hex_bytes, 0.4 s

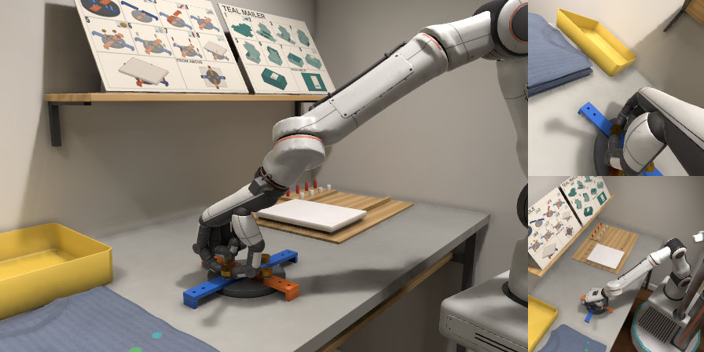R -68 333 778, 0 100 -1, -87 0 49, 9, tips 24 44 155, 25 87 157, 9 62 105, -14 57 94, -30 56 84. Base. Camera 358, 0 18 98, 100 0 0

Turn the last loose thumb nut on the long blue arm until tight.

800800800800800800FFF7FF81D7F180B7EF7F68027F67A28027F47B980880F7C5800800800
